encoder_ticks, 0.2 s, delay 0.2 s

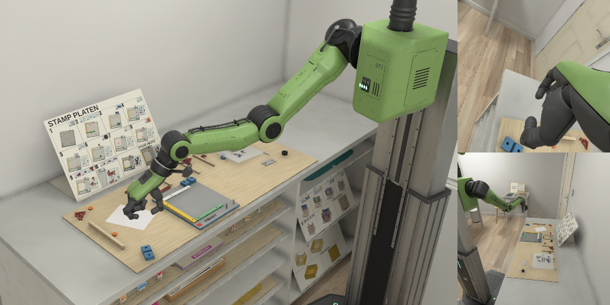R joints 46 4 50 -59 2, 725 -203 188, 0 -3 -100, 100 -8 0, 20, tips 17 22 106, 17 71 108, 6 43 74, -10 40 66. Torso joints 855. Base. Camera 1181 928 1067, -47 -73 -49, -84 53 2
2571,2092,2615,1378,2072,20,17,22,106,17,71,108,6,43,74,-10,40,66,855,0,0,2048

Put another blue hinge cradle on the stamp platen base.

2572,2091,2613,1379,2072,20,17,22,106,17,71,108,6,44,74,-10,40,66,855,0,0,1978
